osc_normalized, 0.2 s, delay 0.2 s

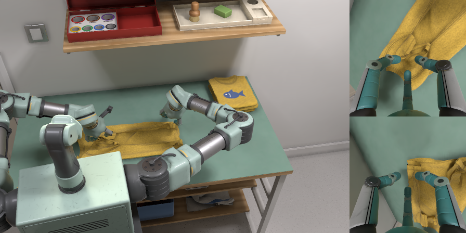R 541 -405 874, 47 -4 -88, -63 69 -37, 37, tips 0 -26 147, 23 13 147, -23 13 147. L 508 -80 882, 43 -16 -89, -47 -88 -7, 36, tips 0 26 146, 23 -13 146, -22 -13 146. Base. Camera -563 -117 1993, 69 -19 -70, -25 -97 1

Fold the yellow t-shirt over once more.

[0.007, -0.002, 0.051, -0.017, 0.083, 0.073, 0.48, 0.000, 0.000, 0.000, 0.000, 0.000, 0.000, 0.000, 0.000, 0.000, -0.043, -0.048, 0.042, -0.006, 0.082, 0.057, 0.49, 0.000, 0.000, 0.000, 0.000, 0.000, 0.000, 0.000, 0.000, 0.000, 0.000, 0.000, 0.000]
